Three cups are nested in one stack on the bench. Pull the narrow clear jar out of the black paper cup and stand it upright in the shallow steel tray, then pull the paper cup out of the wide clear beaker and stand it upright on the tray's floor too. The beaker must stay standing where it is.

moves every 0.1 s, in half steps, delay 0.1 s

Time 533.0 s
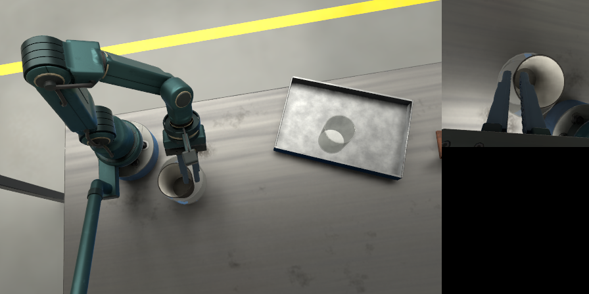C572 R469681283496589455402487485009

R500500500500502500497
hold
hold
R500490500
R500468500
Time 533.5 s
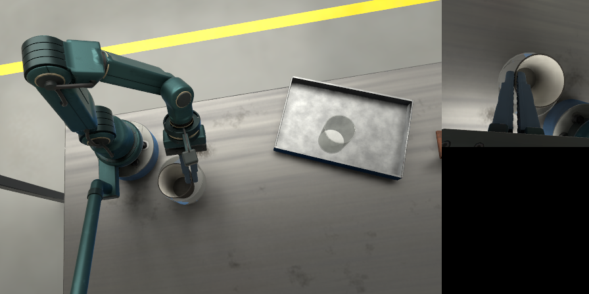C572 R469681283495589455402487486004

R500440500
R500412500
R500398500
R500404500
R498426501
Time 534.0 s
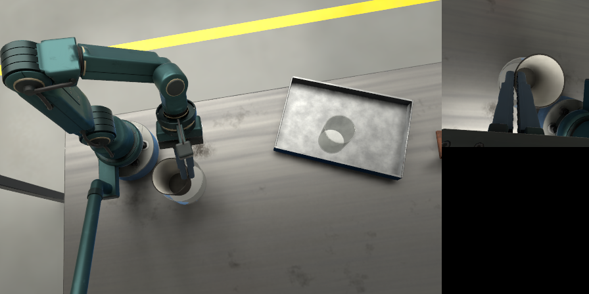C572 R469667283496589455402488485004

R498456501
hold
hold
hold
hold
R521500514498488501500
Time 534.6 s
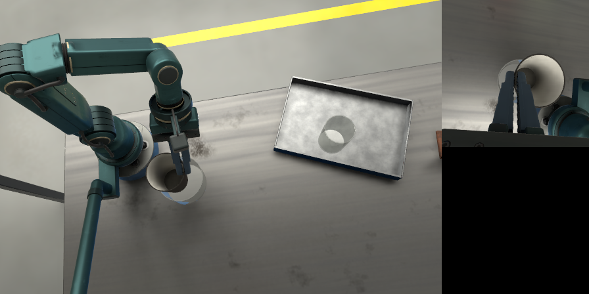C572 R469659283495589455402488486004

R541500532498476501500
R564500549500462500500
R577500560500456500500
R583500565500452500500
R587500567500450500500
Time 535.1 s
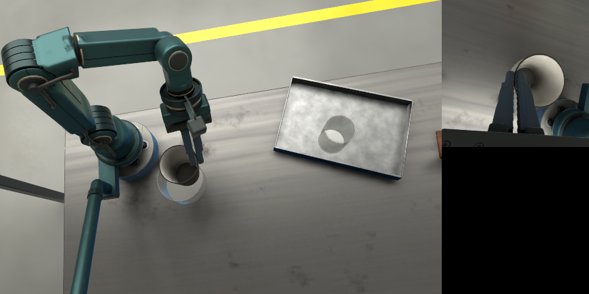C572 R477659290502589455406487470004

R587500570502450499500
R587500570502448499500
R587502570502448499500
R587504570502448499500
R587506570502450499500
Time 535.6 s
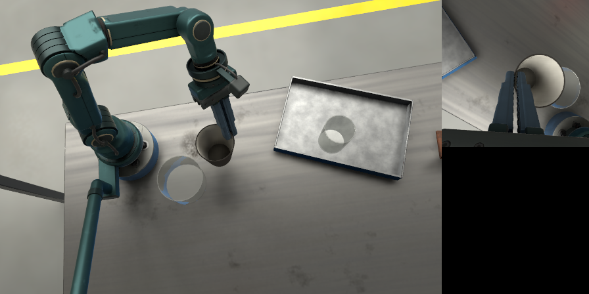C572 R494659303517589458422487439004

R585508571502450499500
R585510571500450500500
R584512572500450500500
R584514572500450500500
R584516572502450499500
